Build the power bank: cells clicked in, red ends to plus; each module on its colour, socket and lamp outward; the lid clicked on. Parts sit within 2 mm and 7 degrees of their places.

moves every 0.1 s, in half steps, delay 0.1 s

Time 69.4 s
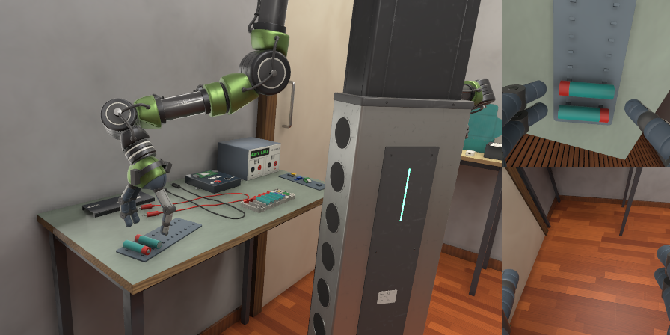C515 R681549584535565568589500455126t500425646i512574647m488574647e604503494 L446589441500600500589500455074t500546645i512455646m488455646e507505476

L499520498
L499538498499502498500
L499548498
L500542500
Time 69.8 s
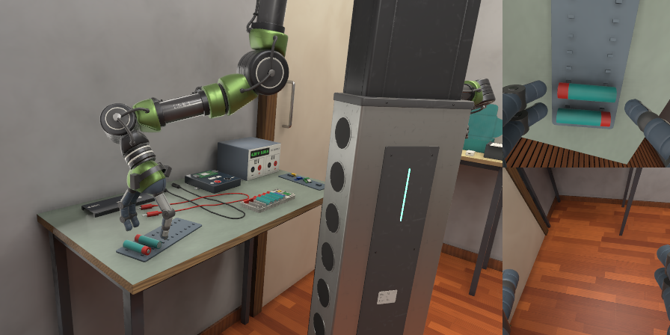C515 R681549584535565568589500455126t500425646i512574647m488574647e604503494 L446593441500600500589500454074t500546645i512455646m488455646e506505476

L500528500500500500500
hold
hold
hold
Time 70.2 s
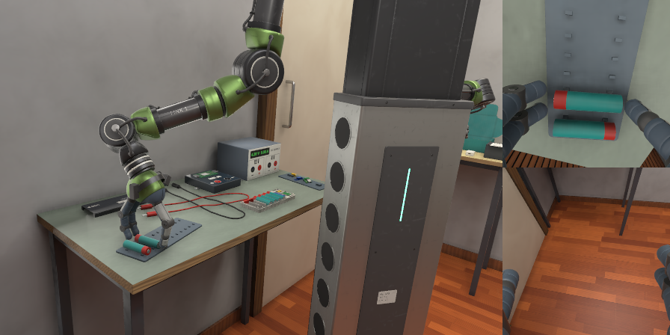C515 R680549584535564568589500455126t500425646i512574647m488574647e604503494 L446597441500600500589500454074t500546645i512455646m488455646e504505475

L502500499
hold
Lt500496500i500504500m500505500
Lt500495500i500505500
Lt500495500i500505500m500505500
Lt500495500i500505500m500505500
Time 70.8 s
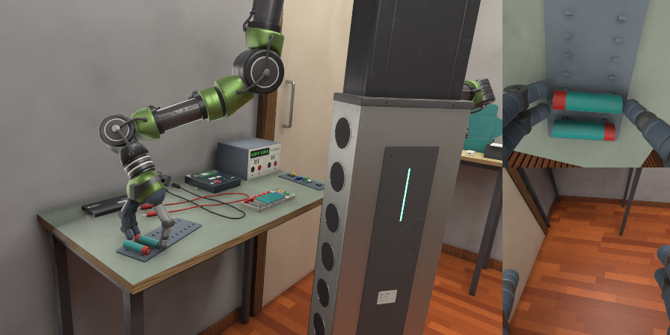C515 R681549584535564568589500455126t500425646i512574647m488574647e604503494 L446597441500600500589500454069t500544645i512457646m488458646e504505475

Lt500495500i500505500m500505500
Lt500499500i500501500m500501500
Lt500497500i500502500m500503500
Lt500493499i500504500m500505500
Lt500491499i500506500m500507500
hold
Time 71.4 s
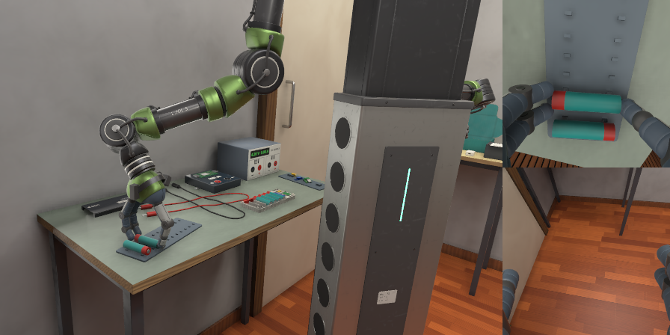C515 R681549584535565568589500455126t500425646i512574647m488574647e604503494 L446597441500600500589500454061t500539645i512461646m488462646e504505475

Lt500490499i500507499m500508499
hold
Li500507499
Lm500508499
hold
L500496500
L499476504
L499454515
